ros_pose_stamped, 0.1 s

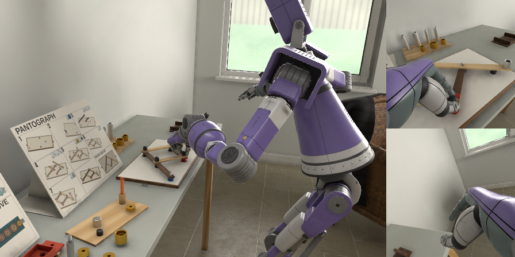R 394 -483 1001, 79 21 -58, 25 -97 0, 19, tips 15 23 124, 15 71 126, 7 44 74, -10 40 66. L 464 86 876, -6 -46 -88, -99 13 0, 6, tips 15 -31 125, 16 -59 126, 7 -45 64, -10 -43 56. Base. Camera -103 1367 1422, 36 -88 -30, -92 -39 4
right_pose: {position: {x: 0.3944, y: -0.4830, z: 1.0008}, orientation: {x: -0.881, y: -0.111, z: -0.456, w: 0.060}}
right_gripper: {position: 0.0192}
right_thumb: {thumb_x: 0.0151, thumb_y: 0.0232, thumb_z: 0.1242}
right_index: {index_x: 0.0150, index_y: 0.0710, index_z: 0.1256}
right_middle: {middle_x: 0.0066, middle_y: 0.0437, middle_z: 0.0741}
right_ring: {ring_x: -0.0098, ring_y: 0.0398, ring_z: 0.0658}
left_pose: {position: {x: 0.4636, y: 0.0855, z: 0.8761}, orientation: {x: 0.639, y: -0.730, z: 0.158, w: 0.182}}
left_gripper: {position: 0.0057}
left_thumb: {thumb_x: 0.0154, thumb_y: -0.0312, thumb_z: 0.1247}
left_index: {index_x: 0.0163, index_y: -0.0589, index_z: 0.1261}
left_middle: {middle_x: 0.0066, middle_y: -0.0449, middle_z: 0.0636}
left_ring: {ring_x: -0.0102, ring_y: -0.0429, ring_z: 0.0561}
base: {forward: 0.0000, left: 0.0000, turn_left: 0.000}

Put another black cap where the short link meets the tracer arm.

right_pose: {position: {x: 0.3946, y: -0.4829, z: 1.0008}, orientation: {x: -0.881, y: -0.111, z: -0.456, w: 0.060}}
right_gripper: {position: 0.0187}
right_thumb: {thumb_x: 0.0150, thumb_y: 0.0233, thumb_z: 0.1242}
right_index: {index_x: 0.0146, index_y: 0.0715, index_z: 0.1249}
right_middle: {middle_x: 0.0065, middle_y: 0.0435, middle_z: 0.0735}
right_ring: {ring_x: -0.0098, ring_y: 0.0398, ring_z: 0.0659}
left_pose: {position: {x: 0.4638, y: 0.0856, z: 0.8756}, orientation: {x: 0.639, y: -0.730, z: 0.158, w: 0.182}}
left_gripper: {position: 0.0066}
left_thumb: {thumb_x: 0.0154, thumb_y: -0.0302, thumb_z: 0.1246}
left_index: {index_x: 0.0163, index_y: -0.0599, index_z: 0.1261}
left_middle: {middle_x: 0.0066, middle_y: -0.0449, middle_z: 0.0629}
left_ring: {ring_x: -0.0102, ring_y: -0.0430, ring_z: 0.0559}
base: {forward: 0.0001, left: -0.0001, turn_left: 0.000}
